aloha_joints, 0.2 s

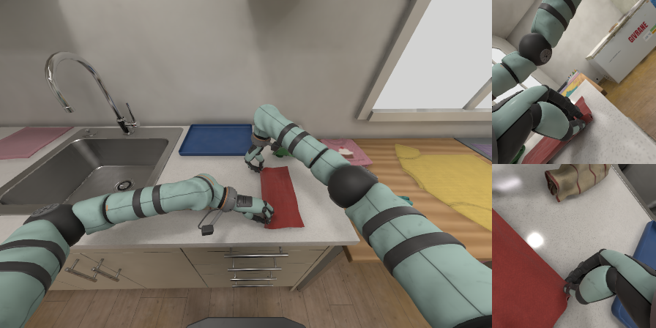R joints 83 17 -44 47 105 -113 -13, 596 -52 928, 0 -44 -90, 0 90 -44, 0, tips 13 37 103, 17 47 105, 3 44 103. L joints 62 45 -63 114 100 -37 -16, 388 -52 929, 0 -44 -90, 0 90 -44, 0, tips 15 -36 103, 19 -47 105, 4 -46 104. Torso joints 235. Base. Head 0 35. Camera 153 1 1365, 73 0 -68, 0 -100 0
[1.081, 0.786, -1.097, 1.991, 1.739, -0.647, -0.271, 0.00, 0.015, -0.036, 0.103, 0.019, -0.047, 0.105, 0.004, -0.046, 0.104, 1.440, 0.299, -0.768, 0.826, 1.832, -1.971, -0.229, 0.00, 0.013, 0.037, 0.103, 0.017, 0.047, 0.105, 0.003, 0.044, 0.103, 0.235, 0.000, 0.000, 0.000, 0.000, 0.611]

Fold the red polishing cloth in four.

[1.087, 0.795, -1.096, 1.995, 1.746, -0.655, -0.264, 0.00, 0.013, -0.031, 0.104, 0.018, -0.049, 0.105, 0.004, -0.050, 0.105, 1.444, 0.296, -0.764, 0.823, 1.836, -1.971, -0.228, 0.00, 0.013, 0.031, 0.104, 0.017, 0.049, 0.104, 0.004, 0.050, 0.104, 0.235, 0.000, 0.000, 0.000, 0.001, 0.611]
